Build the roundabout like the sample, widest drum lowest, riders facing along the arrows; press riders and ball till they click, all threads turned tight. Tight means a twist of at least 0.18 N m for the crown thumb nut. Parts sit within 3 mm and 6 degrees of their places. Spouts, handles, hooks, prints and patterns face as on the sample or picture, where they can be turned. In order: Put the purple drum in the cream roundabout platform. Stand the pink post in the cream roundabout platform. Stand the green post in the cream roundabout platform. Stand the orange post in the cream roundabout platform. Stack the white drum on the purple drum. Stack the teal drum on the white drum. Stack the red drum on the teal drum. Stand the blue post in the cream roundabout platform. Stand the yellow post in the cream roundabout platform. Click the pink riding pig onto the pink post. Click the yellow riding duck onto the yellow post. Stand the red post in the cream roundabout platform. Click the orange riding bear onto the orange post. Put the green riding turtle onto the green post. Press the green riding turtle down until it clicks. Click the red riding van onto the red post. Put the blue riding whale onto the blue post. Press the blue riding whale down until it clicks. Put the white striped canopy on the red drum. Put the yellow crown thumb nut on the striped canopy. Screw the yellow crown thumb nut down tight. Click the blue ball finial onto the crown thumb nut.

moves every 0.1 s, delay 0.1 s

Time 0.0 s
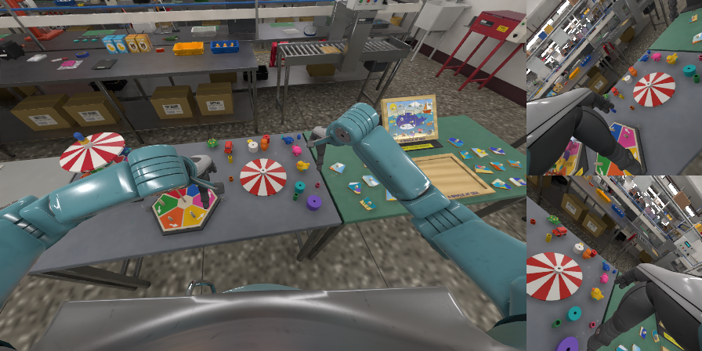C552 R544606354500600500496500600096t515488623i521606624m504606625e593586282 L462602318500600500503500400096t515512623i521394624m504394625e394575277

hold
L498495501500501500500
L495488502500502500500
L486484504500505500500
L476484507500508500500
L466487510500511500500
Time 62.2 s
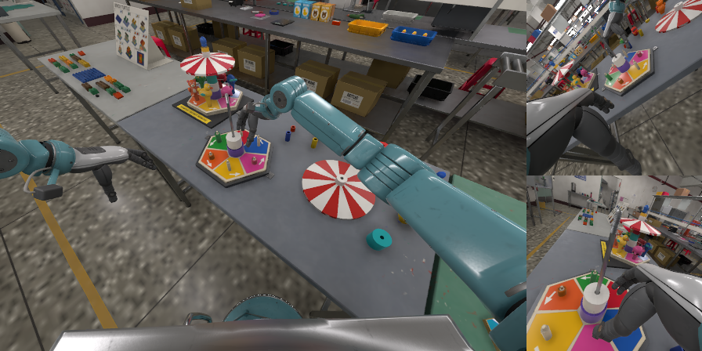C552 R486596366462591484460499592074t515502624i521590625m504590626e563566300 L414593316500600500453500412096t515512623i521394624m504394625e365544234

R536499474498482502500t501501500
R535501472498482502500
R534502470498481501500
R533503470498481501500
R532504470498481501500
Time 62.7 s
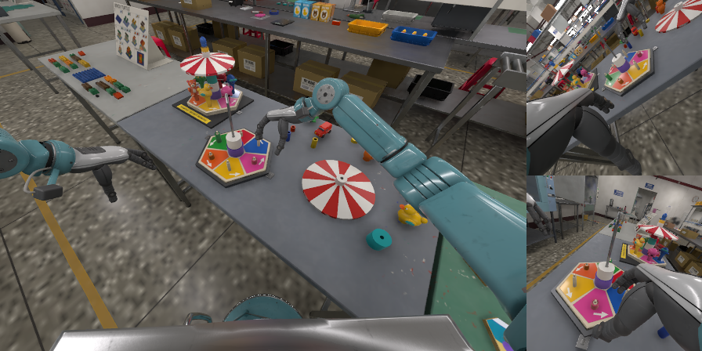C552 R505594352467590470432500574074t515502624i521591625m504591626e581570295 L414593316500600500453500412096t515512623i521394624m504394625e365544234

R532503469498481501500e525501489
R533503469497482501500
R533504469497482501500
R532504470497481501500
R532504470497481500500
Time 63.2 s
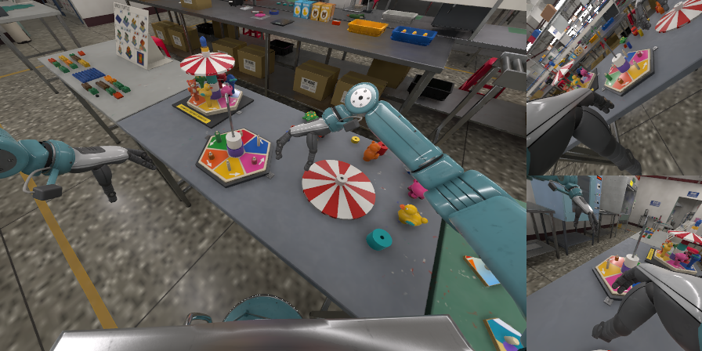C552 R523596335477588458412499547074t515502624i521591625m504591626e595571288 L414593316500600500453500412096t515512623i521394624m504394625e365544233

R532503469497482500500
R532503469497482500500
R532504469497481500500
R532504469497481500500
R532504469497482500500
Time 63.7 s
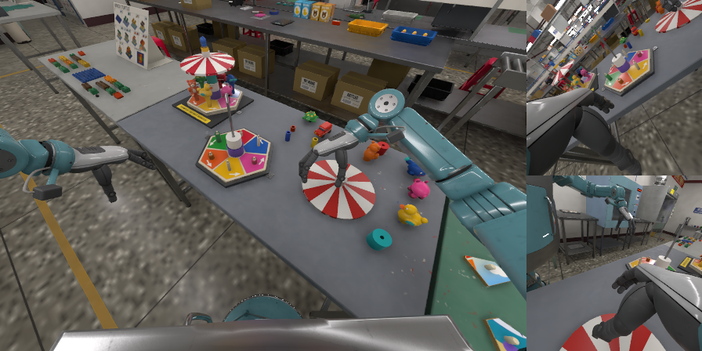C552 R541597318492586450401500514074t515502624i521591625m504591626e603572282 L414593316500600500453500412096t515512623i521394624m504394625e365544233

R532503469497482499500
R531503469497481499500e518488489
R531504469498481499500e521482489
R532505469498482499500e521482487
R531507469497482499500e518484487
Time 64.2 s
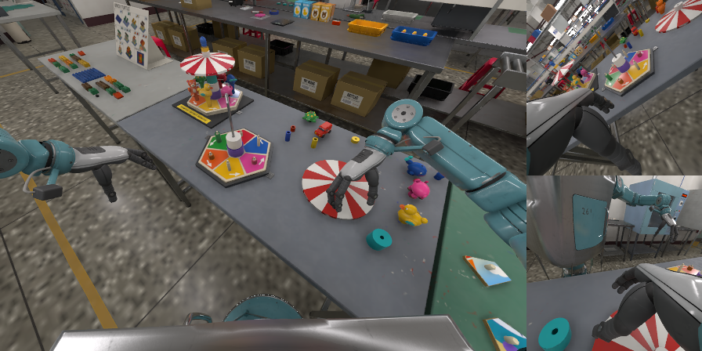C552 R559599301511584447402500480074t515502624i521591625m504591626e613567275 L414593316500600500453500412096t515512623i521394624m504394625e365544233

R528509471497483499500e515486489
R525512475498485499500e512489490
R517513484498488499500e506495494
R509513491499492499500
R503509497500496500500
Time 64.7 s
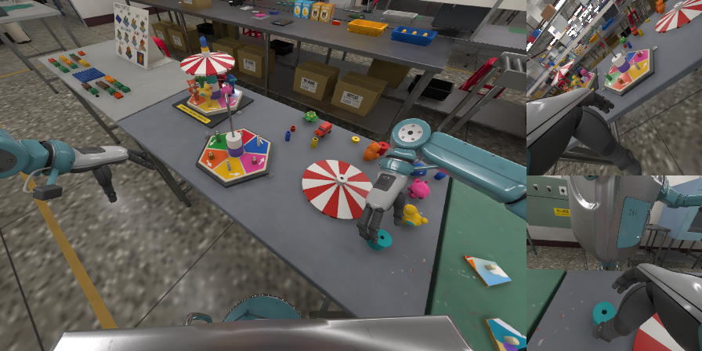C552 R574604288527582450412500453074t515502624i521591625m504591626e620561269 L414593316500600500453500412096t515512623i521394624m504394625e365544234

hold
hold
hold
R500510500t500506500i500494500m500495500
R500519499t500511500i500489500m500489500
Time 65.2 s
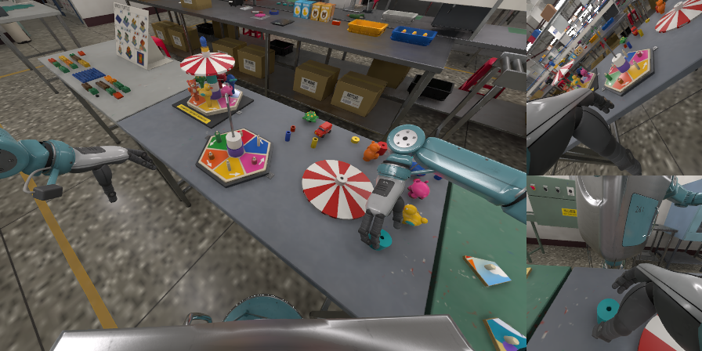C552 R575607287529582451414500449074t515502624i521591625m504591626e620561269 L414593316500600500453500412096t515512623i521394624m504394625e365544234

R501518499t500512500i500488500m500488500
R500512500t500511500i500488500m500488500
R500506500t500510500i500488500m500487500
R500502500t500509500i500488500m500487500
Rt500498500i500499500m500499500
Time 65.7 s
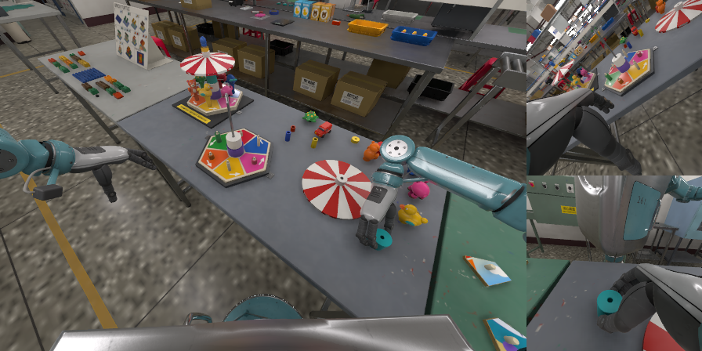C552 R575614286529582451414500450041t515517625i521573626m504573626e619564269 L414593316500600500453500412096t515512623i521394624m504394625e365544233

Rt500510498i500495498m500500498
Rt501522495i500489497m501497497
Rt502529492i499483495m501493497
R499499500t502527493m501492498
R497491502499502500500t503528493i499480495m500488498
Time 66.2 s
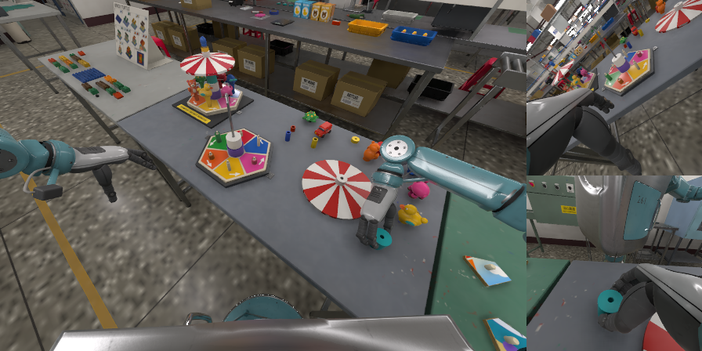C552 R575614287529582451414500450038t515520624i521573625m504573625e619564269 L414593316500600500453500412096t515512623i521394624m504394625e365544234

R494482506499504500500m500488497
R486477513500509500500m500489497
R478476519500513500500
R472476524500516500500
R469476527500518500500
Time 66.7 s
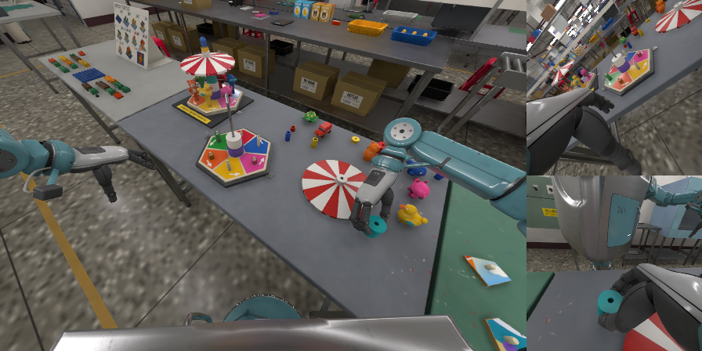C552 R567604293521582446407500463038t516519624i521572625m504572625e618563272 L414593316500600500453500412096t515512623i521394624m504394625e365544234

R467477528500519500500
R466477528500519500500
R466478528500518500500
R467478528500518500500e489493515
R467479528500519500500e489491514
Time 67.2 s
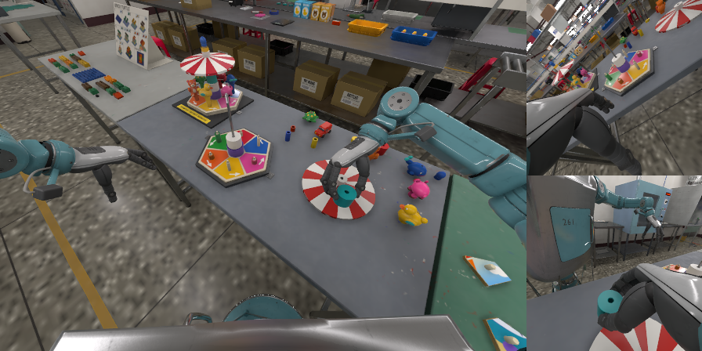C552 R548591308502581442400500497038t516519624i521572625m504572625e611561280 L414593316500600500453500412096t515512623i521394624m504394625e365544234

R466479528501519500500
R466478528501518500500
R466479528500519500500
R466478528500519501500
R467478527501518501500
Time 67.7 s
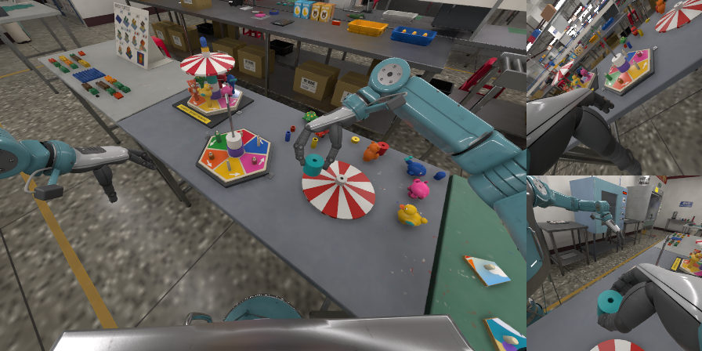C552 R529580323482581445405501532038t516519624i521572625m504572625e604557288 L414594316500600500453500412096t515512623i521394624m504394625e365545234

R467479527501518500500
R466479527500519500500
R466478528500519500500
R466478527501519500500e482483514
R466479527501519500500e481482513
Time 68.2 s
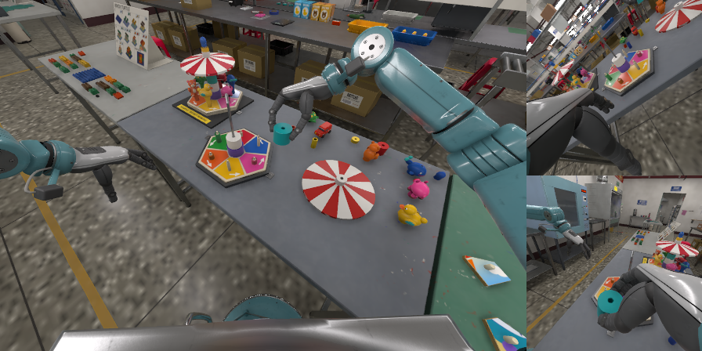C552 R510567339465581454421501562038t516519624i521572625m504572625e594552296 L414594316500600500453500412096t515512623i521394624m504394625e365545234

R466479527501518500500e478482512
R466478527501518500500
R465479527501519500500
R465480527500519500500
R466481527500519500500
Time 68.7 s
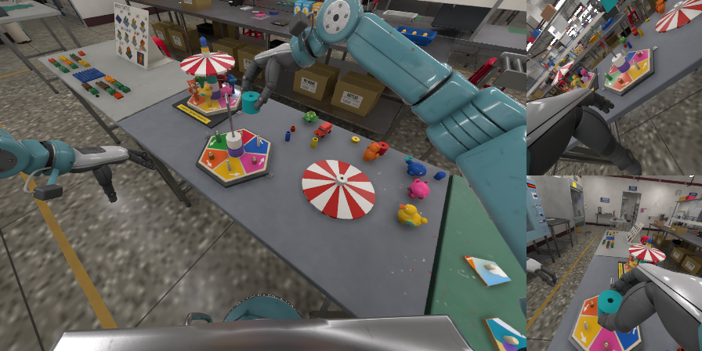C552 R491556354451582469447500585038t516519624i521572625m504572625e581542303 L414593316500600500453500412096t515512623i521394624m504394625e365544234

R468485525501517500500
R471492522501515500500
R479501517501512500500
R488507510501508500500
R495507504500504500500
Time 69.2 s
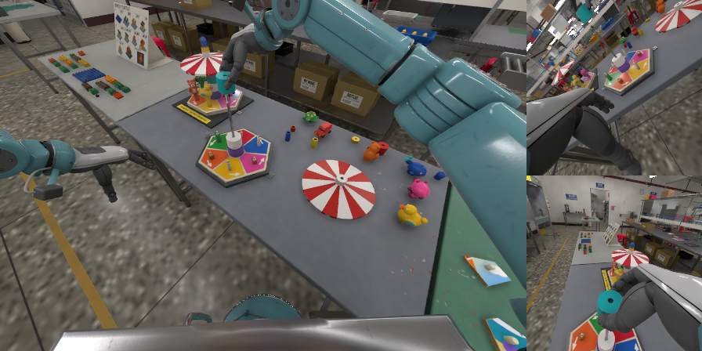C552 R476551366445582483471500596038t516519624i521572625m504572625e564534306 L414593316500600500453500412096t515512623i521394624m504394625e365544234

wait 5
R501500500
hold
hold
hold
R499502501500500498500
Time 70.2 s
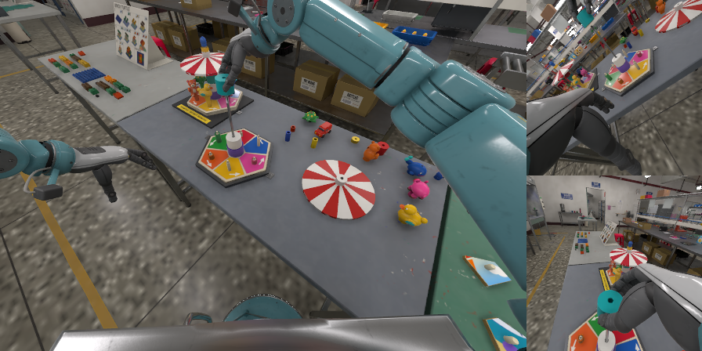C552 R475552366444582484473500596038t516519624i521572625m504572625e563534306 L414593316500600500453500412096t515512623i521394624m504394625e365544234

R499504502500501497500
R499505501
R499507500501500499500
R500514500
R500521500e504508500
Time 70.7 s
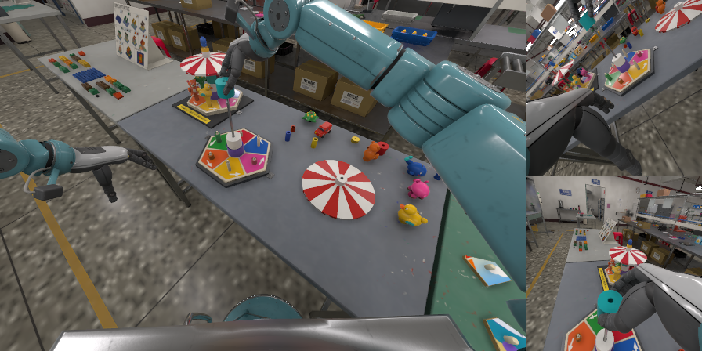C552 R475555367447583485474500596038t516519624i521572625m504572625e562534306 L414593316500600500453500412096t515512623i521394624m504394625e365544234

R500529500e505512500
R500536500
R501542500
R501543500
R500539500
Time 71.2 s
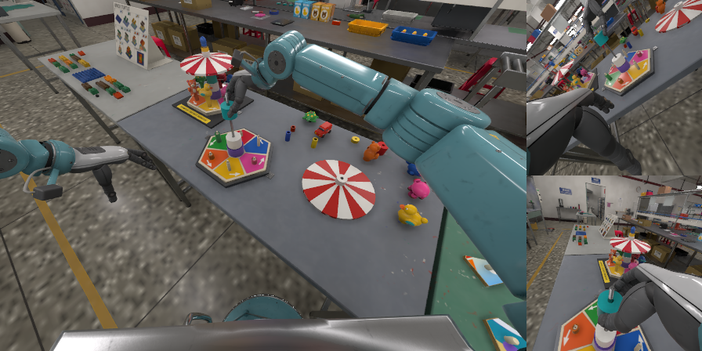C552 R475574367447583485474500596038t516519624i521572625m504572625e564543305 L414593316500600500453500412096t515512623i521394624m504394625e365544233

R500534500
R500527500
R500522500
R500516500e499504499
R500511500e499502500
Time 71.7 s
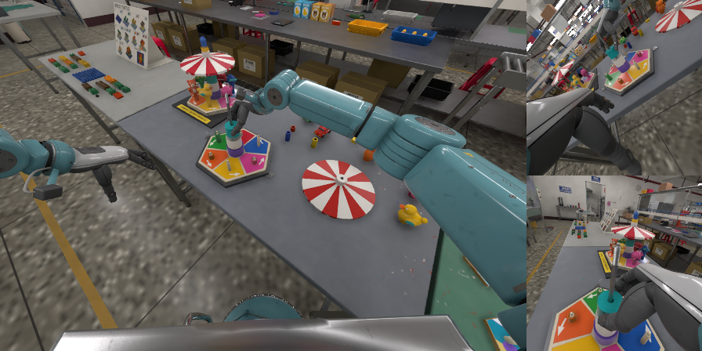C552 R475589367447583485474500596038t516519624i521572625m504572625e564552304 L414593316500600500453500412096t515512623i521394624m504394625e365544234

R500504500
R500502500
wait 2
Rt502522495i499485496m501493498
R500502500t500508499i500495499m500498499
R500501500t500499500i500501500m500501500
R500500500t500499500i500501500
R500499500t500499500i500502500m500502500
R501497501t500498500i500502500m500502500
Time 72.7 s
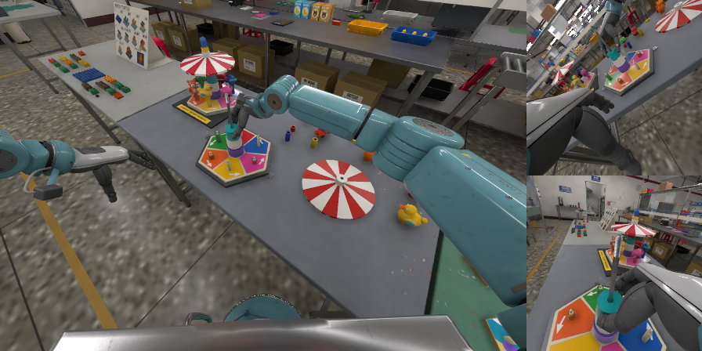C552 R475591367447583485474500596042t516516624i521573625m504573625e564553304 L414593316500600500453500412096t515512623i521394624m504394625e365544234

R509494503t500495500i500506500m500506500
R519491505t499491500i500511500m500511500
R529488508t499491500i500511500m500512500
R537486511
R543483512499501500500
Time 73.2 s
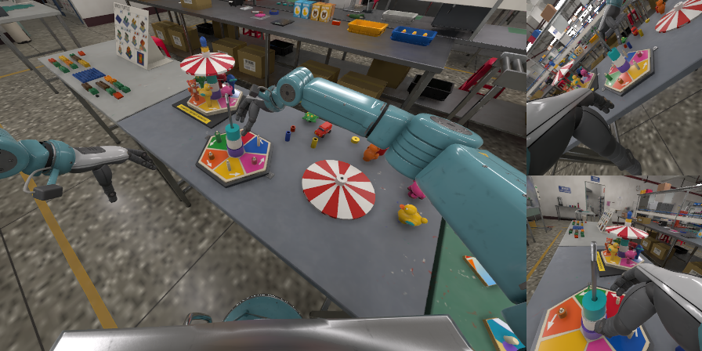C552 R485587370447583486474500596063t515507624i521585625m504585625e569552304 L414593316500600500453500412096t515512623i521394624m504394625e365544234

R548482513499502500500t500499500e529490496
R551483512500504500500e531490494
R552486511500506500500e531493491
R553490508500507501500e532496489
R554495506500507501500
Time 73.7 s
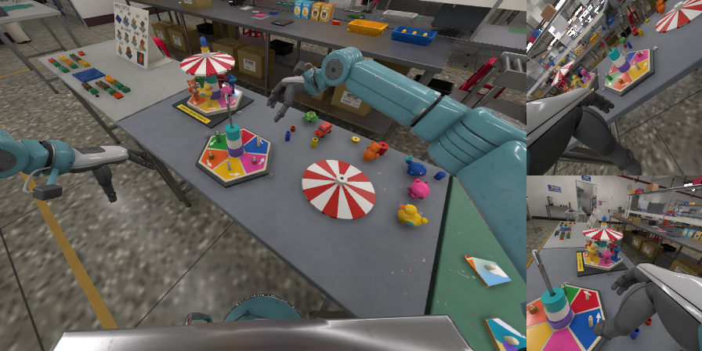C552 R511578376446583489481500598066t515506624i521587625m504588625e585548301 L414593316500600500453500412096t515512623i521394624m504394625e365544234

R554501503500506500500
R555505501500506500500
R554509498499507500500
R553513496499507500500
R552515495500506500500e527503478
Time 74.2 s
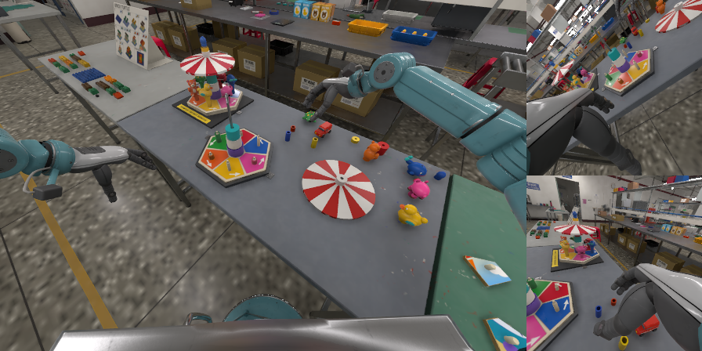C552 R541580377444583496493501600066t515506624i521587625m504588625e602549292 L414593316500600500453500412096t515512623i521394624m504394625e365544233

R553515495500506500500
R553515495500506500500
R553515496500507501500
R553516495500507501500
R552515495500506500500
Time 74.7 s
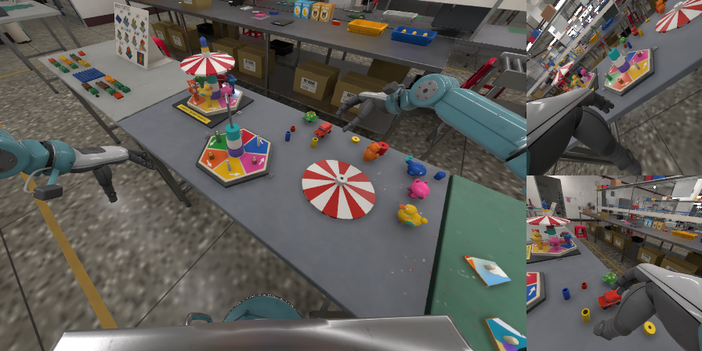C552 R569588375443582503506500600066t515506624i521587625m504588625e615552280 L414593316500600500453500412096t515512623i521394624m504394625e365544234

R552515495500506500500
R552516495500507500500e511500486
R552517495500507500500
R551517496500507500500
R545519496500506500500
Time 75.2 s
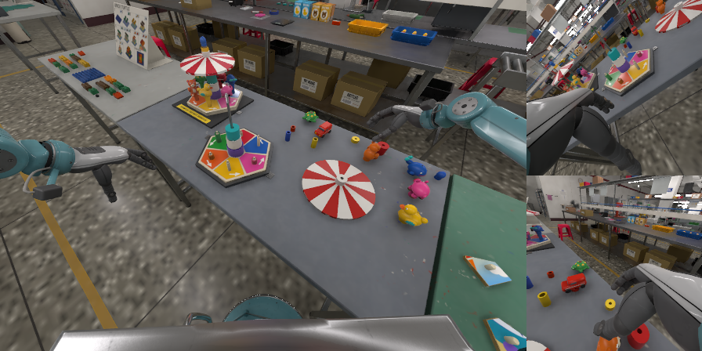C552 R598597372444582510518500598066t515506624i521587625m504588625e621553272 L414593316500600500453500412096t515512623i521394624m504394625e365544233

R536520496500505500500
R523520497500504500500
R512517499500503500500
R505510500
hold
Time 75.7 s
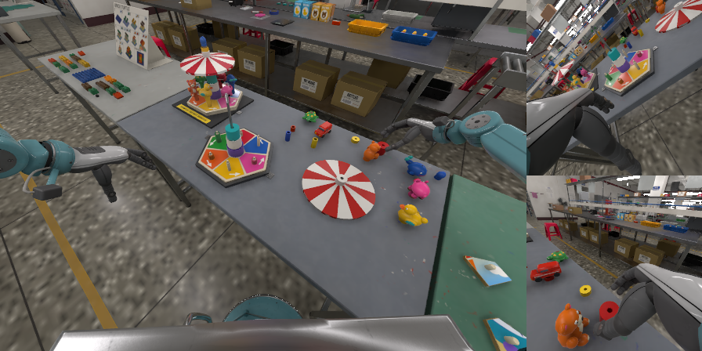C552 R612607371444582514525500597066t515506624i521587625m504588625e621557270 L414593316500600500453500412096t515512623i521394624m504394625e365544233

hold
hold
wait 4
R499509500t500506500i500494500m500494500
R499518499t500511500i500489500m500489500
R499519499t500512500i500488500m500488500
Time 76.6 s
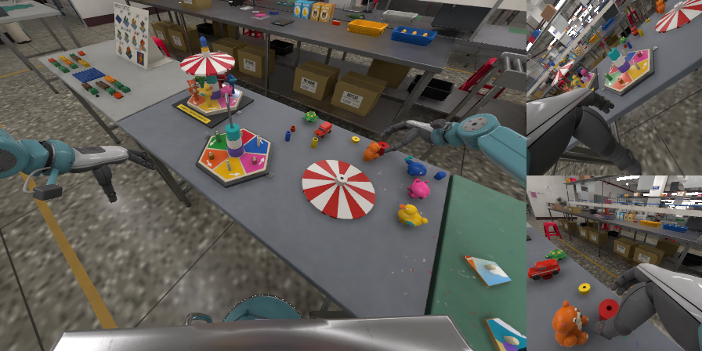C552 R612609371444582514525500597061t515508625i521584625m504585625e620558271 L414593316500600500453500412096t515512623i521394624m504394625e365544234

R500513499t500511500i500488500m500488500
Rt500510500i500488500m500488500
R500502500t500509500i500488500m500488500
Rt500499500i500499500m501500500
Rt501511498i499495498m500499499
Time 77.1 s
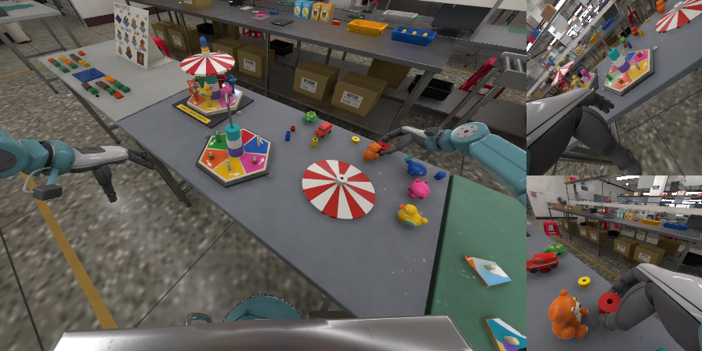C552 R612614371444582515525500597034t515519625i522568626m504568626e619561271 L414593316500600500453500412096t515512623i521394624m504394625e365544234

Rt502523494i499489496m500497497
Rt502529491i499483494m500492497
R499498500
R499489500t502528491i499480494m501489497
R499479501500499500500
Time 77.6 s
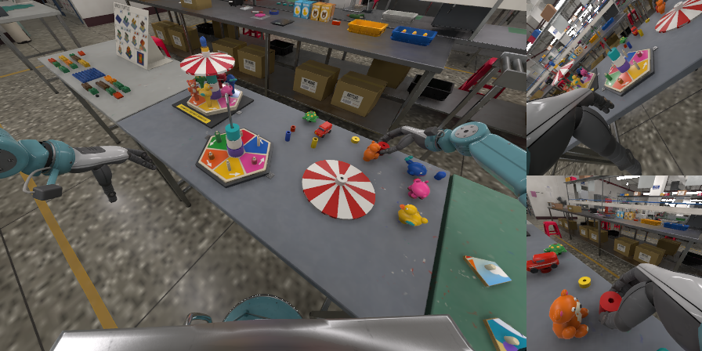C552 R612613370444582514525500597032t516522624i522569625m504570625e619561271 L414593316500600500453500412096t515512623i521394624m504394625e365544233

R497468500500497500500
R492460500500495500500e507481499
R482456500500493500500
R471456500500491500500
R461463499500491500500
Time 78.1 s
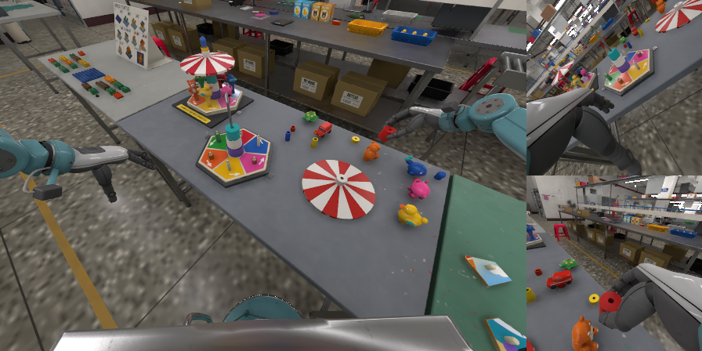C552 R606594370444582510517500599032t515522624i522569625m504569625e622553270 L414593316500600500453500412096t515512623i521394624m504394625e365544234

R455470499500492500500
R450476499500492500500
R448480499500491500500
R447481499500491501500e491494514
R447482500500491501500e489493516
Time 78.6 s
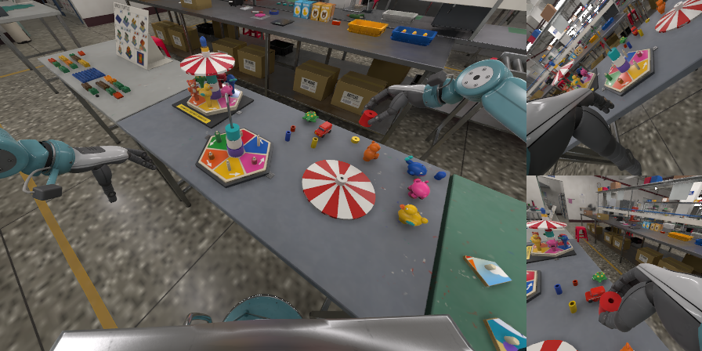C552 R580579370443582501501500600032t515522624i522569625m504569625e621549273 L414593316500600500453500412096t515512623i521394624m504394625e365544233

R447481500500491500500
R448482499500492500500
R448482499500492501500
R448482499500492501500
R447482499500491500500
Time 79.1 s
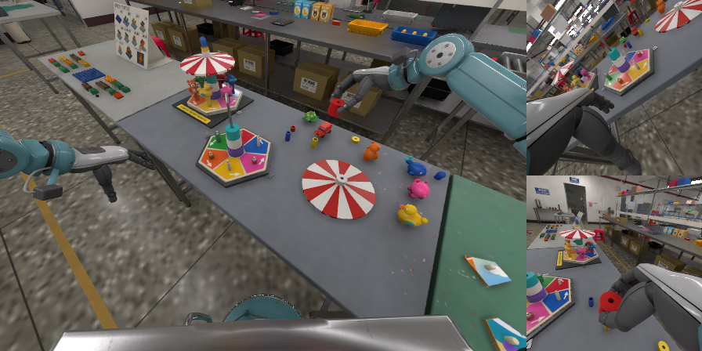C552 R552569369443582492485500599032t515522624i522569625m504569625e613546283 L414593316500600500453500412096t515512623i521394624m504394625e365544234

R447482499500492500500e475490522
R447482499500494500500e474488521
R447481499500496500500e472489520
R448482499500498500500e471489518
R448482499e469489517
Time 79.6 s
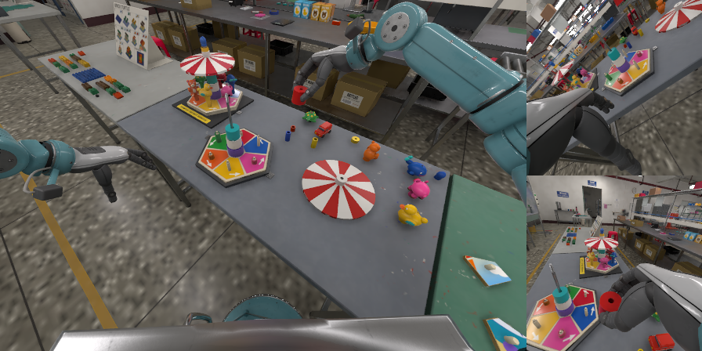C552 R523559368445582485474500597032t515522624i522569625m504569625e599541295 L414593316500600500453500412096t515512623i521394624m504394625e365544234

R447483498e467488516
R446486498e466486514
R446489498
R447493498
R450496498
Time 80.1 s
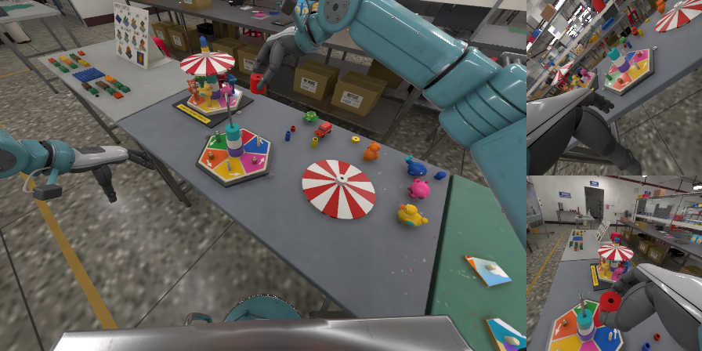C552 R494552367445582485474500596032t515522624i522569625m504569625e581534303 L414593316500600500453500412096t515512623i521394624m504394625e365544233

R457500499
R468502500
R478502499
R489501500
hold
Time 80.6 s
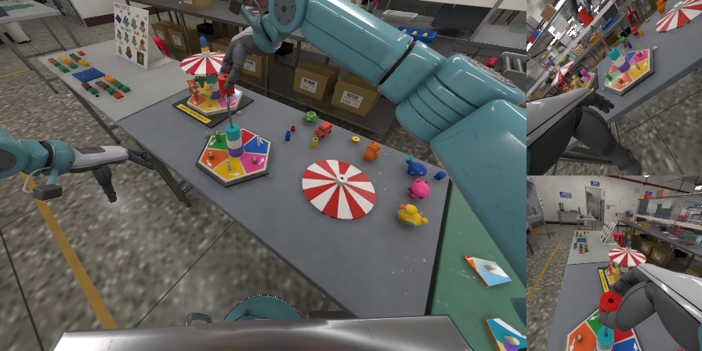C552 R475552366445582485474500596032t515522624i522569625m504569625e564533306 L414593316500600500453500412096t515512623i521394624m504394625e365544233

hold
hold
hold
R499501500501500497500
R498503500501500495500
R498505500501499496500
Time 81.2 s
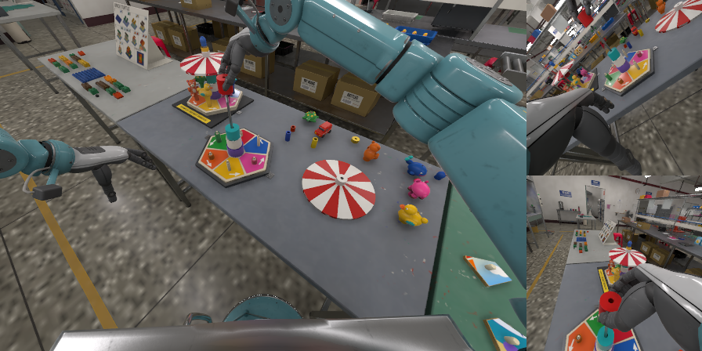C552 R475552367447584486474500596032t515522624i522569625m504569625e563532306 L414593316500600500453500412096t515512623i521394624m504394625e365544233

R499508500
R500514500
R500521500
R500530500e505513500
R500536500e504515500
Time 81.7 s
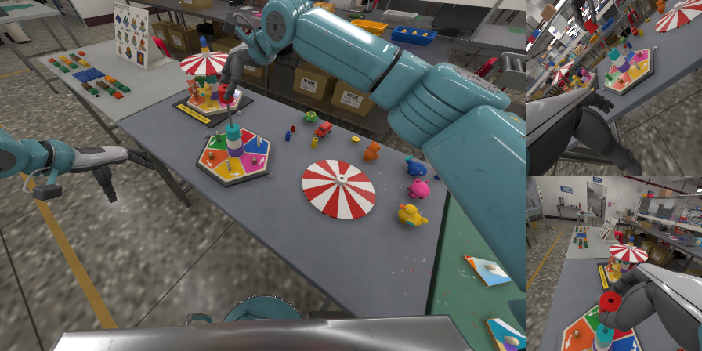C552 R475560366449585486473500596032t515522624i522569625m504569625e562535306 L414593316500600500453500412096t515512623i521394624m504394625e365544233

R500536500
R500534500
R501529500
R500523500
R500516500
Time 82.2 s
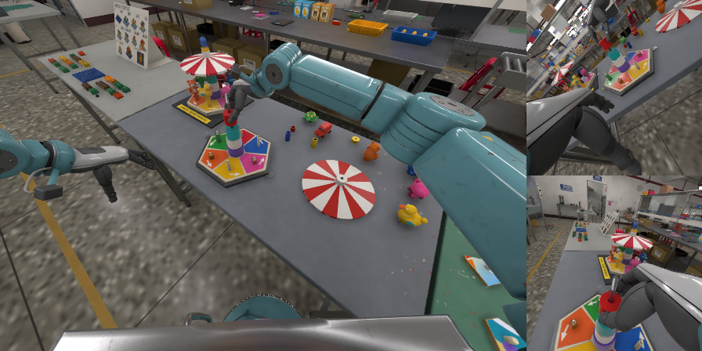C552 R475578367449585486473500596032t515522624i522569625m504569625e564544305 L414593316500600500453500412096t515512623i521394624m504394625e365544234

R500511500
hold
R500502500
hold
hold
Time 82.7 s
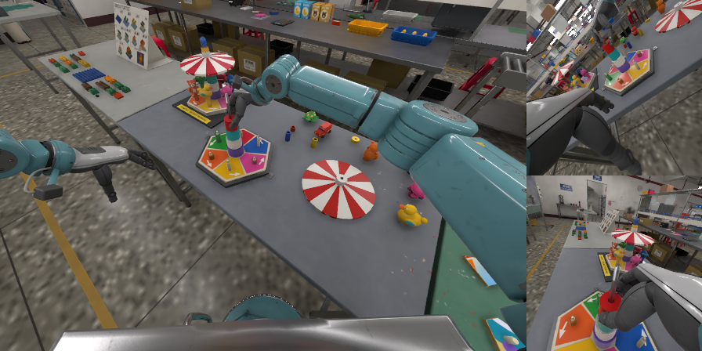C552 R475582367449585486473500596032t515522624i522569625m504569625e564547305 L414593316500600500453500412096t515512623i521394624m504394625e365544234

R500501500t502521495i499485496m500492498
Rt500507499i499495499m500497499
Rt500499500i500501500m500501500
R500500500t500499500i500501500
R500499500t500499500i500502500m500502500
R502497501t500499500i500502500m500503500
R509497503500500499500t500495500i500506500m500506500
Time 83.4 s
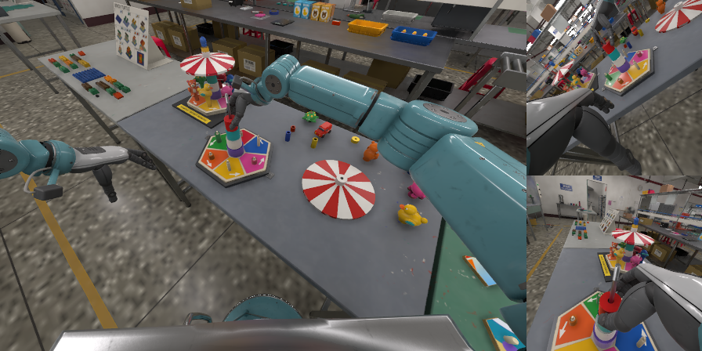C552 R475582367449585486473500596037t515519624i522571626m504571625e564547305 L414593316500600500453500412096t515512623i521394624m504394625e365544234

R518498506501500497500t500492500i500509500m500508500
R526503510502500493500t500494500i499507500
R532509514502500490500t500498500e510493500
R537516517503500488500
R540520518504500487500
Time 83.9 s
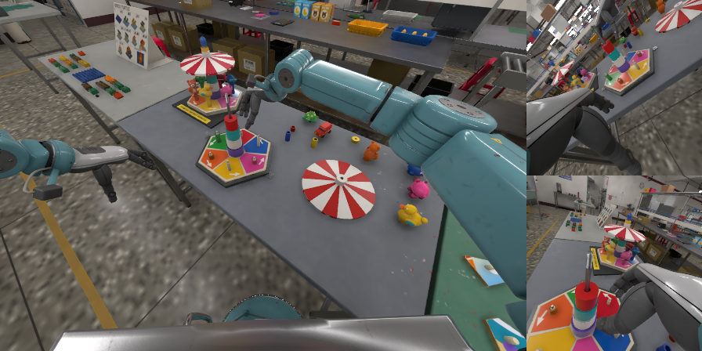C552 R488584372459591488473501596052t515513624i521580626m504580625e568545305 L414593316500600500453500412096t515512623i521394624m504394625e365544233

R541523518504500486500
R541525518504500485500
R541526519504500485500
R539525519504500486500
R535522517504500488500
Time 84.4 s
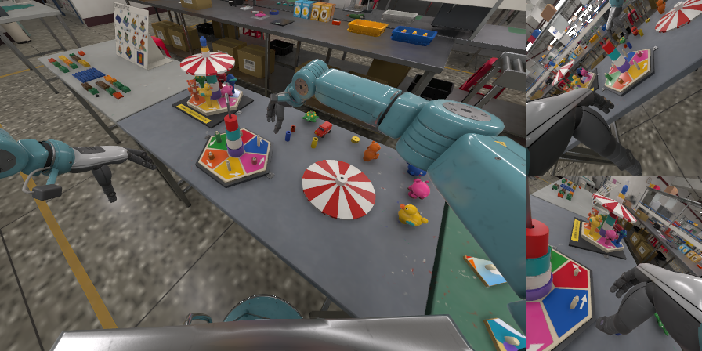C552 R511597382484599495473501596051t515513625i521580626m504580625e571546304 L414593316500600500453500412096t515512623i521394624m504394625e365544233

R530518514503500489500e498501499
R522514510503500492500e498500500
R514509507502500495500
R508505503501501497500
hold
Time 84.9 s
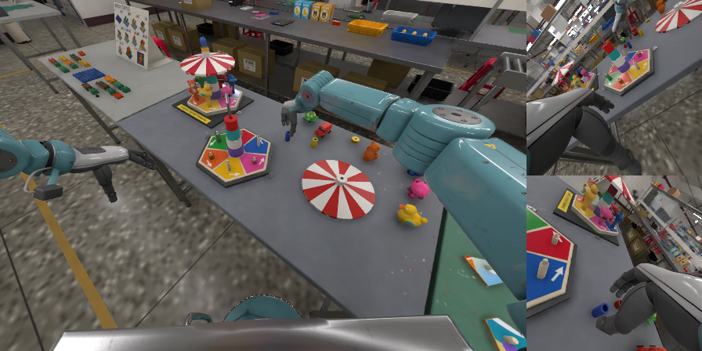C552 R524605388499600500473500596051t515513625i521580626m504580625e570548304 L414593316500600500453500412096t515512623i521394624m504394625e365544234

hold
hold
R500509500t500504500i500497500m500497500
R500518499t500506500i500495500m500495500
R499518499i500495500m500495500
